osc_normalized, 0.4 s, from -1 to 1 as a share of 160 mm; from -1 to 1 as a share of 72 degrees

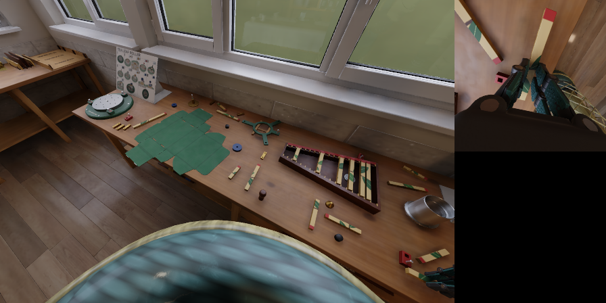R 301 -576 786, 0 0 -100, -96 26 0, 16. Base. Head 15 49. Camera 125 19 1394, 63 17 -76, 26 -97 0

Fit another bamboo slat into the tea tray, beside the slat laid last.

[0.367, 0.227, 0.261, -0.003, 0.001, 0.198, 0.83, 0.001, 0.000, 0.001, 0.000, 0.000]
